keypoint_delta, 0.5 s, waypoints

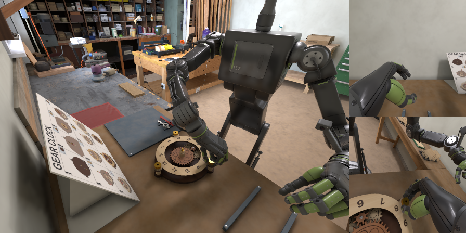R 143 452 408, 0 100 0, 98 0 -18, 17, tips 15 29 124, 23 61 126, 6 60 125, -10 40 61, -21 39 55. L 255 333 201, -81 58 -7, 35 58 74, 50, tips 15 -15 124, 23 -79 126, 6 -79 125, -10 -41 66, -21 -39 59. Base. Camera 1362, 1 54 84, 100 -2 0

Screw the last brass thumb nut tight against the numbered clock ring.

R500501500522499513478500493t501515495i498490497m500492497r500500497l500500498 L500500500500500500500500500t500500500i500500499m500500500r500500500l500500500 B500499500
